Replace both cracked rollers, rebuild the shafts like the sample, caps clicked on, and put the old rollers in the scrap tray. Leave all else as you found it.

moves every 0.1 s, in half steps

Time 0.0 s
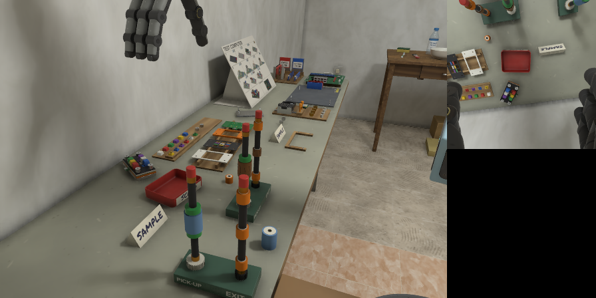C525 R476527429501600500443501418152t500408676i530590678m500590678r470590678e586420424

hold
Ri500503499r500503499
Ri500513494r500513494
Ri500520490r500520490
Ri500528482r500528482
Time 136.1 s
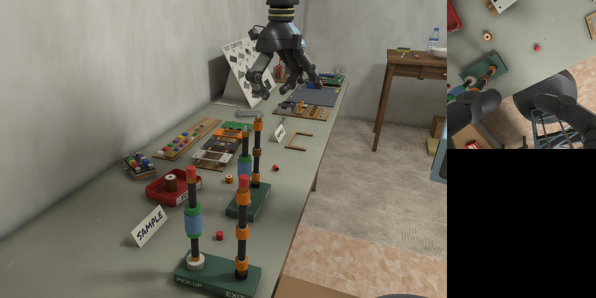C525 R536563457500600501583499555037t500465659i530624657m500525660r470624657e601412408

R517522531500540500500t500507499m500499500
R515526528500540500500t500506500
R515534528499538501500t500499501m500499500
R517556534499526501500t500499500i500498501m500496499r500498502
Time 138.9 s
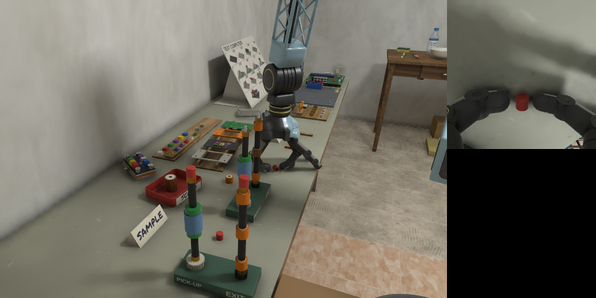C525 R541625470500600500597500525027t500474658i530625657m500524660r470625657e560445441

Rt500501500m500499500
Rt500504500m500495500
hold
Rt500504500
Rt500504500m500495500
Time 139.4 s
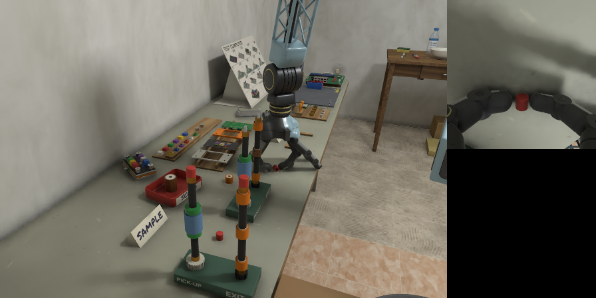C525 R541625470500600500597500525020t500477658i530625657m500520660r470625657e560445441

hold
Rt500503500m500495501
Rt500504500m500495501
Rm500500501
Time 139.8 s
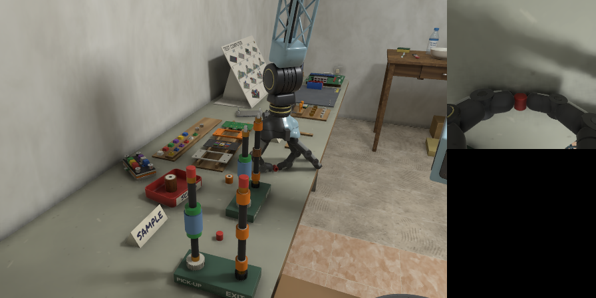C525 R541625470500600500597500525012t500480658i530625657m500515661r470625657e560445441

Rt500500499i500499501m500498499r500499501
Rt500501498i500493506m500495497r500493506
hold
Rt500503498i500492506m500494497r500492506
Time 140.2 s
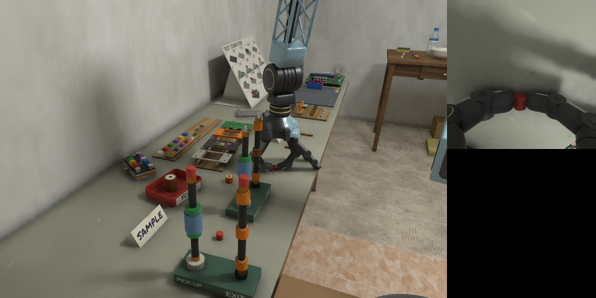C525 R541625470500600500597500525011t500480658i530621660m500514660r470621660e560445441

Ri500492506m500495498r500492506
Ri500492506r500492506
Ri500492506r500492506
Ri500492506r500492506
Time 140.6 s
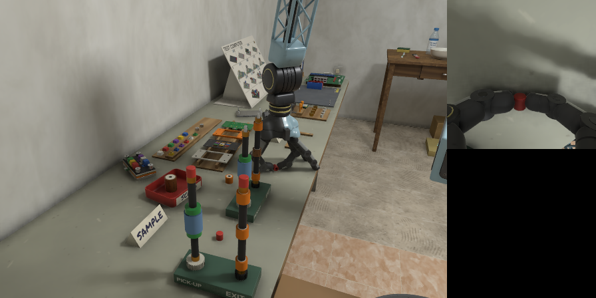C525 R542625471501600500597499525011t500480657i530616664m500514660r470616664e559445440

hold
R499500499t500503499i500492505r500492505
R499496499
R499492499i500492505r500492505
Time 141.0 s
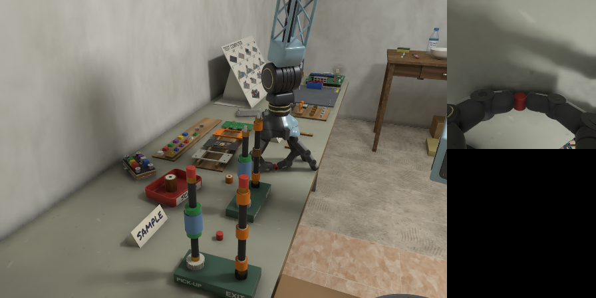C525 R541624470502600500597498525011t500480658i530612667m500514660r470612667e559445438

R500490500i500492505r500492505
R500488500i500492505r500492505
R500486500i500492505r500492505
R500486500
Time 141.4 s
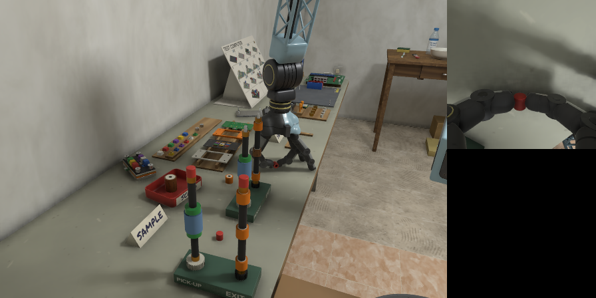C525 R541622470500600500597500525011t500480658i530603672m500514660r470603672e561443438

R499486501t500502499i500499501m500497498r500499501
R499488501i500504498m500497499r500504498
Ri500506496r500506496
Ri500506496r500506496
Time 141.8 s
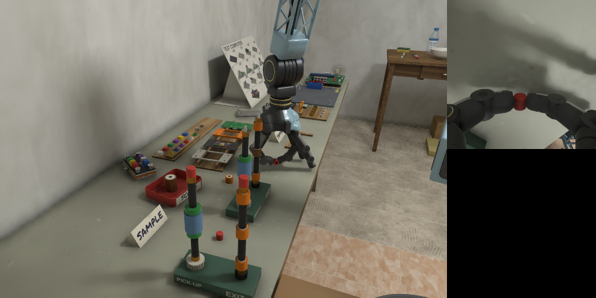C525 R541620470500600500597500525011t500480658i530604672m500514660r470605672e562441437

Ri500505497r500505497
hold
hold
R500496500e504494507
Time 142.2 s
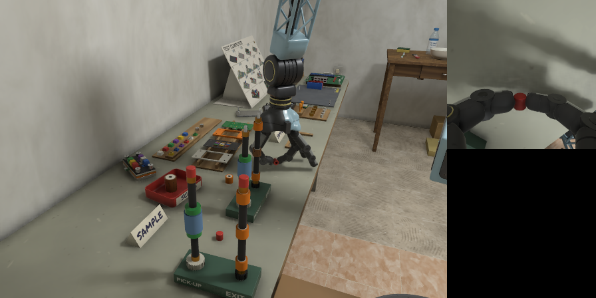C525 R541620470500600500597500525011t500480658i530610669m500514660r470610669e562441437

R500486500e504486507
R501476501e503474503
R500466500e500466500
R500458500e500458497
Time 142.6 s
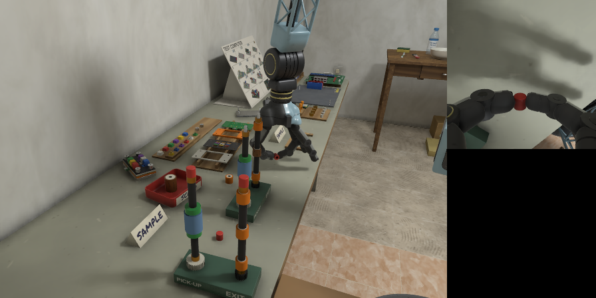C525 R541614470500600500597500525011t500480658i530610669m500514660r470610669e563437438

R500448500e503452494
R501448499e503450494
R500450500e501452496
R500454500e499456499
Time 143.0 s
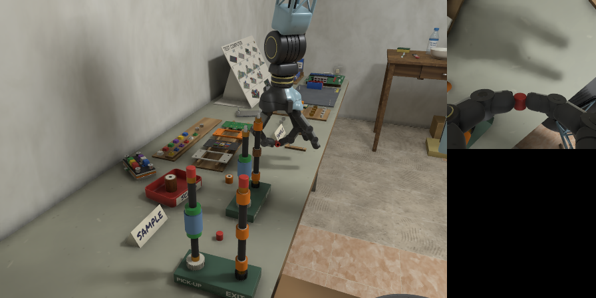C525 R541604471500600500597500525011t500480658i530610669m500514660r470610669e564427437

R500456500e500456500
R500456500e500456500
R500458500e499458501
R500456500e500456500
